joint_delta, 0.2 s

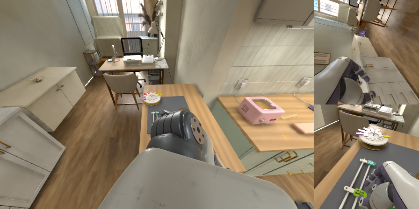R joints -41 -1 63 130 43 -60 31, 194 -533 55, 42 16 -89, 35 -94 0, 13, tips 15 27 125, 15 67 126, 6 43 73, -10 40 66, -22 39 60. L joints 93 93 -80 125 99 -49 -48, 480 339 324, 55 15 -82, -35 93 -6, 12, tips 15 -28 125, 16 -66 126, 7 -43 74, -10 -40 66, -22 -39 59. Torso joints 783. Base. Head -73 42. Camera 75 -80 641, 22 -71 -67, -96 -29 0

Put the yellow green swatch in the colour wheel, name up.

R504498493490495509494501t500499500i499500500m500500500r500500499l500500500 L500500500500500500500499t500501500i500500500m500500500r500500499l500500500 B500500500 E501500
